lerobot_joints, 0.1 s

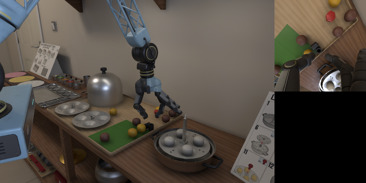R joints -29 38 -10 115 5 23 41, 636 198 909, 10 -4 -99, 91 -40 10, 30, tips 0 -28 176, 30 122 159, 0 26 178, -30 123 159. Torso joints 566. Camera 260 -597 1328, 34 88 -34, 93 -37 -1
{"j1.pos": -28.7, "j2.pos": 38.1, "j3.pos": -9.7, "j4.pos": 115.3, "j5.pos": 4.7, "j6.pos": 22.8, "j7.pos": 41.0, "grip.pos": 20, "thumb_x.pos": 0.0, "thumb_y.pos": -28.0, "thumb_z.pos": 176.2, "index_x.pos": 30.3, "index_y.pos": 122.3, "index_z.pos": 159.2, "middle_x.pos": 0.0, "middle_y.pos": 25.8, "middle_z.pos": 178.3, "ring_x.pos": -30.3, "ring_y.pos": 123.0, "ring_z.pos": 158.6, "t1.pos": 566.0}

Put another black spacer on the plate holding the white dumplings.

{"j1.pos": -32.1, "j2.pos": 38.5, "j3.pos": -13.5, "j4.pos": 114.5, "j5.pos": 7.8, "j6.pos": 24.9, "j7.pos": 49.2, "grip.pos": 20, "thumb_x.pos": 0.0, "thumb_y.pos": -27.9, "thumb_z.pos": 176.3, "index_x.pos": 30.3, "index_y.pos": 125.4, "index_z.pos": 156.7, "middle_x.pos": 0.0, "middle_y.pos": 25.9, "middle_z.pos": 178.5, "ring_x.pos": -30.3, "ring_y.pos": 125.4, "ring_z.pos": 156.2, "t1.pos": 566.0}
